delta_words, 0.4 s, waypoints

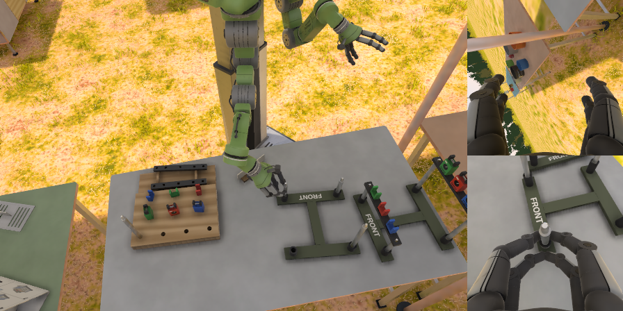R 86 1053 577, 60 79 -12, -18 -1 -98, 9, tips 19 -12 145, 18 13 145, -18 4 142, -18 -6 142. L 478 856 1085, 72 63 -28, -48 75 45, 126, tips 18 74 147, 18 -74 147, -18 -74 147, -18 74 147. Base. Camera 1139, -7 81 58, 100 9 0

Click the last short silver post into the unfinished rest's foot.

R up 7 near 1 tipaway 0 close 9t499520490i500470483m500479487r500521487 L near 4 tipaway 0 B500500500
